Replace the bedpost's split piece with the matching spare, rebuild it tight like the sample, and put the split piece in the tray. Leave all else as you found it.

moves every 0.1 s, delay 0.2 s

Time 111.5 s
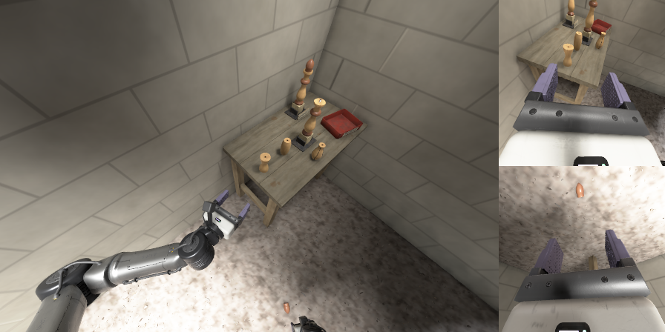C558 R560764195500600500401500485071e604649199 L489628300554518582584500445073e386630243 E496558

hold
hold
hold
hold
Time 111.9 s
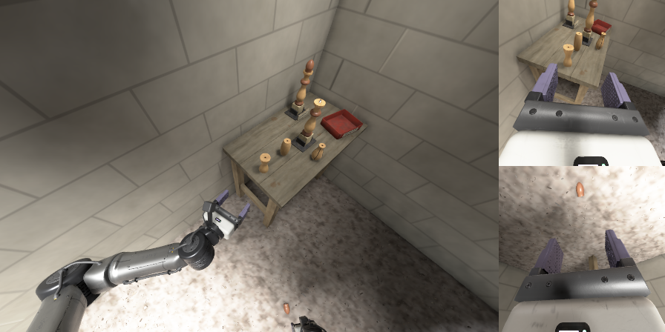C558 R560764195500600500401500485071e604649199 L489628301554518582584500445073e386630243 E496558

R500501500 L500501500
R500504499e500504500 L500504500e500504500
R500508500e500509500 L500508500e500509500
R500512500e501512500 L500512500e500513500
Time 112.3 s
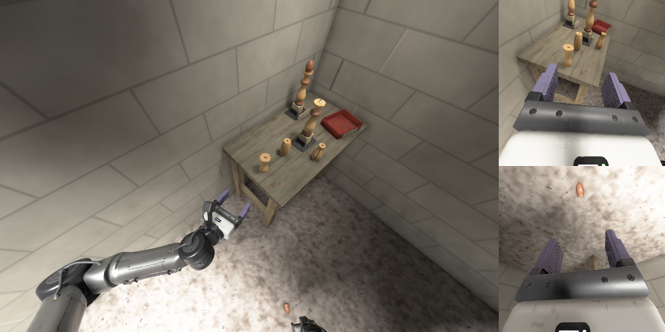C558 R560764195500600500401500485071e604649199 L489628301554518583584500446073e386630243 E496558

R500515500e501515500 L500515500e500515501
R500518500e500519500 L500519500e500518501
R500522500e499521500 L500522500e500521499
R500525500e497523500 L500524499e501523498
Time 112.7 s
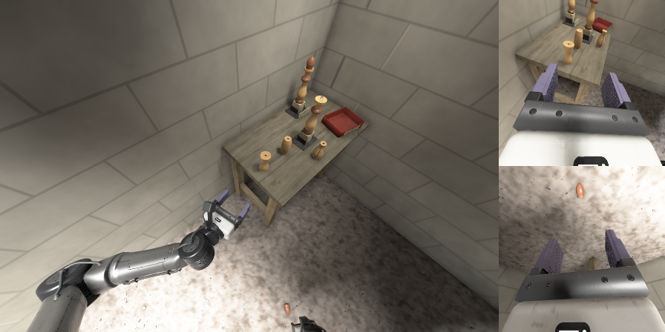C558 R560764195500600500401500485071e604650199 L489628301554518582584500445073e386631243 E496558

R500526500e496524499 L500526499e501524497
R500523500e498522499 L500523500e500522499
R500521499e499521500 L500521500e500521500
R500521500e500520500 L500521500e500520500
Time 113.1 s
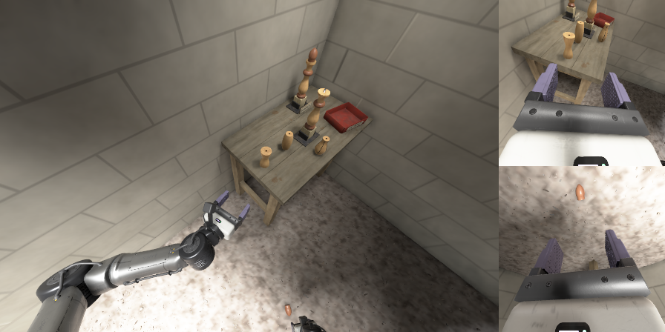C558 R560766195500600500401500485071e602651199 L489630300554518583584500446073e386632242 E496558

R500519501e501520500 L500520500e500520501
R500519500e501520500 L500519500e500520501
R501521499e500521500 L500520500e500521500
R500521500e500521500 L500520500e500521500
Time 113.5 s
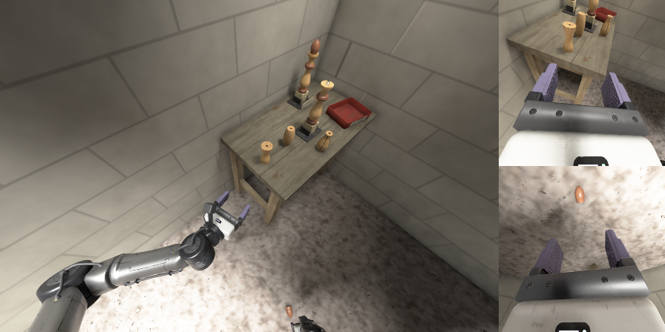C558 R560766195500600500401500485071e602650199 L489630300554518582584500445073e386630242 E496558

R500521500e500521500 L500521500e500521500
R500520500e501520500 L500520501e500520501
R500521500e500521500 L500522500e500521500
R500520500e500521500 L500521500e500521500
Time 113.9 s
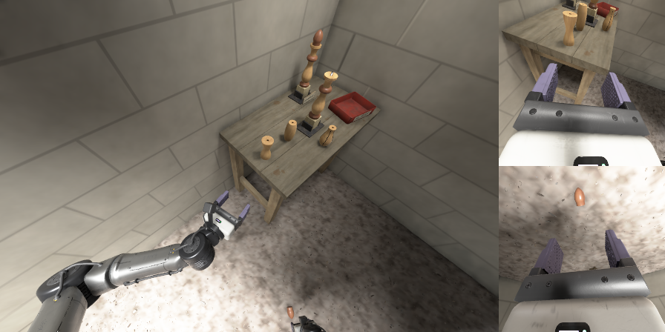C558 R560766195500600500401500485071e602650199 L489629300554518583584500446073e386630242 E496558

R500520500e501520500 L500520500e500521500
R500521500e500521500 L500520500e500521500
R500521500e500521500 L500521500e500521501
R500521500e500521500 L500522500e500521500
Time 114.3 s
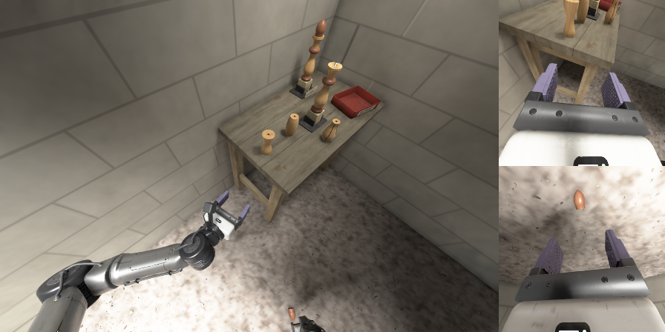C558 R560765195500600500401500485071e603651199 L489629301554518582584500445073e386632242 E496558

R500520500e501520500 L500520500e500521500
R500520500e500521500 L500520500e500521500
R500521500e500521500 L500521500e500521500
R500522500e499521500 L500522500e500521500
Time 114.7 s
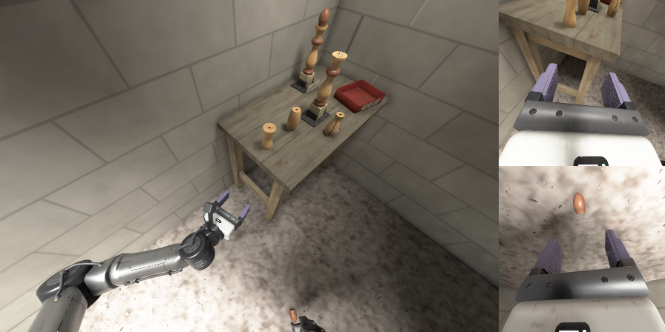C558 R560765195500600500401500485071e603651199 L489629300554518582584500445073e386631242 E496558

R500521500e499521500 L500521500e500521500
R500520500e500520500 L500520500e500520500
R500519500e501520500 L500520500e500520501
R500520500e501521500 L500520500e500520501
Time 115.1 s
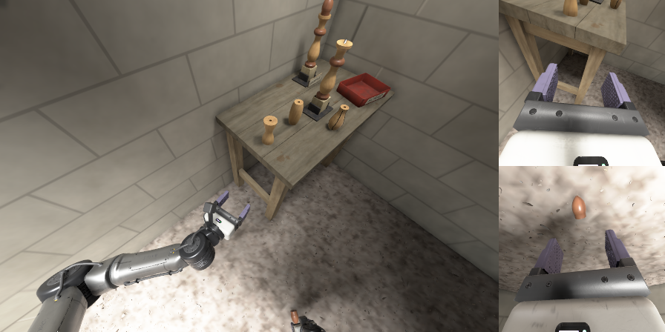C558 R560766195500600500401500485071e602650199 L489629301554518583584500446073e386630242 E496558

R500521500e501521500 L500520500e500521500
R500521500e500521500 L500520500e500521500
R500521500e500521500 L500521500e500521500
R500521500e500521500 L500522500e500521500
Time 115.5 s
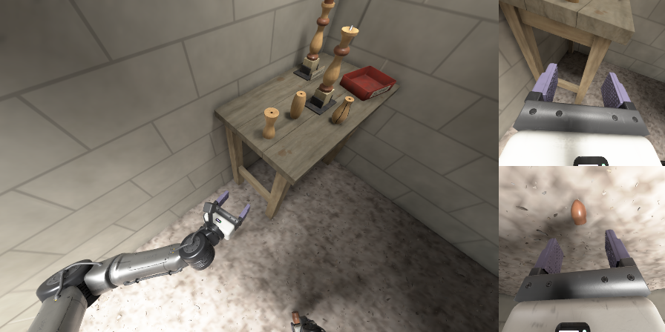C558 R560765195500600500401500485071e603651199 L489629301554518583584500446073e386631242 E496558

R500519500e501520500 L500520500e500520501
R500516500e504518501 L500516500e500519502
R500512500e505516501 L500512500e500516503
R500509501e503511500 L501509500e500511502
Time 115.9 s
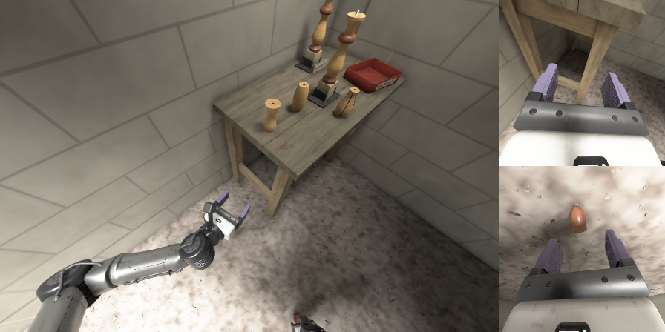C558 R560765195500600500401500485071e603650199 L489629301554518583584500446073e386630242 E496558

R500505500 L500505500
hold
hold
hold
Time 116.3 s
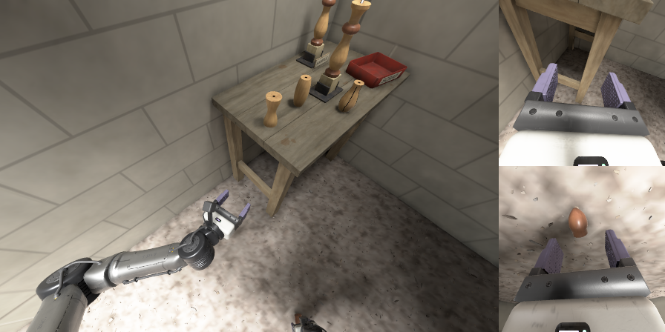C558 R560764195500600500401500485071e604649199 L489627301554518582584500445073e386629243 E496558

hold
hold
R501507501
R502514502
R502522503
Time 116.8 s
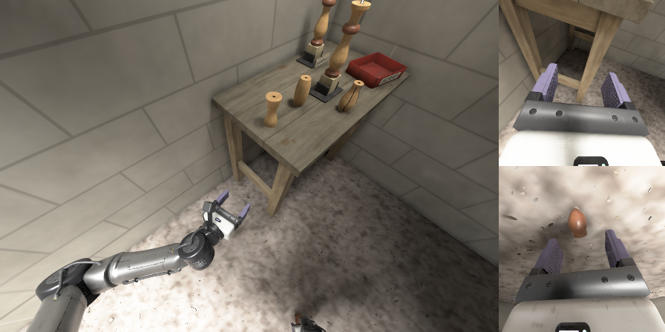C558 R560764195500600500401500485071e603650199 L489628301554518582584500445073e386630243 E496558

R503528503500501500497
R502528502
R502525501
R502520501
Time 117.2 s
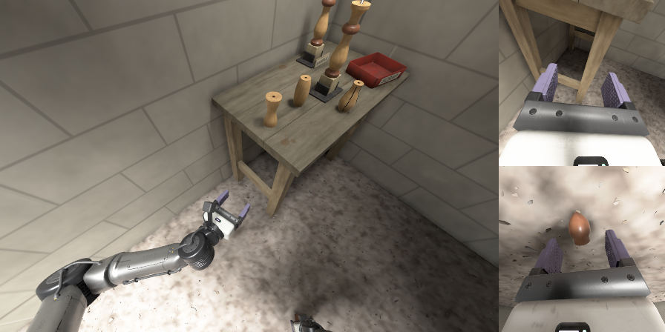C558 R561774196500600500401500486071e593654199 L489628301554518583584500446073e386630243 E496558

R501517501
R500515501500500500496
R500512500
R500507500
